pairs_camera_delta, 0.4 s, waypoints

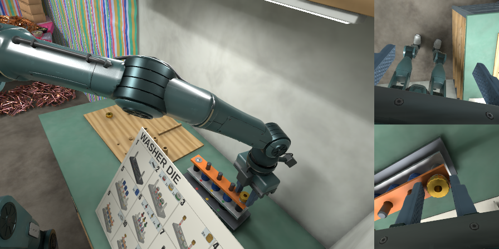R 159 196 624, -13 78 62, 44 60 -67, 37. L -703 -345 620, -12 78 62, 94 -12 33, 110. Base. Camera 637, 12 -78 -62

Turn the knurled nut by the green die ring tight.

R: position x=+0 y=+0 z=-1 rotation rx=+3.1 ry=-17.8 rz=-14.4 | L: position x=+0 y=+0 z=+0 | base forward=+0 left=+0 turn_left=+0.0
